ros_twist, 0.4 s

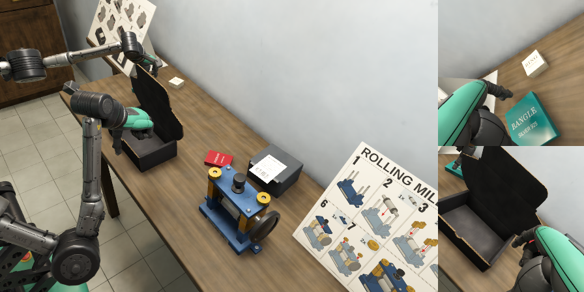R 472 -201 973, -1 9 -100, 97 25 1, 56, tips 15 -1 124, 15 96 126, 6 44 74, -10 41 66, -21 39 60. L 720 183 870, -10 19 -98, -90 -43 1, 96, tips 15 11 123, 24 -100 126, 6 -105 125, -10 -40 66, -22 -39 59. Base. Camera 229 -797 1559, 49 53 -69, 78 -62 7

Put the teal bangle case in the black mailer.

right_twist: {linear: {x: 0.000, y: 0.000, z: 0.000}, angular: {x: 0.00, y: 0.00, z: 0.00}}
right_gripper: {position: 0.056}
right_thumb: {thumb_x: 0.000, thumb_y: 0.000, thumb_z: 0.000}
right_index: {index_x: 0.000, index_y: 0.000, index_z: 0.000}
right_middle: {middle_x: 0.000, middle_y: 0.000, middle_z: 0.000}
right_ring: {ring_x: 0.000, ring_y: 0.000, ring_z: 0.000}
right_little: {little_x: 0.000, little_y: 0.000, little_z: 0.000}
left_twist: {linear: {x: 0.000, y: 0.000, z: -0.068}, angular: {x: 0.00, y: 0.00, z: -0.01}}
left_gripper: {position: 0.096}
left_thumb: {thumb_x: 0.000, thumb_y: 0.000, thumb_z: 0.000}
left_index: {index_x: 0.000, index_y: 0.000, index_z: 0.000}
left_middle: {middle_x: 0.000, middle_y: 0.000, middle_z: 0.000}
left_ring: {ring_x: 0.000, ring_y: 0.000, ring_z: 0.000}
left_little: {little_x: 0.000, little_y: 0.000, little_z: 0.000}
cmd_vel: {linear: {x: 0.000, y: 0.000}, angular: {z: 0.000}}
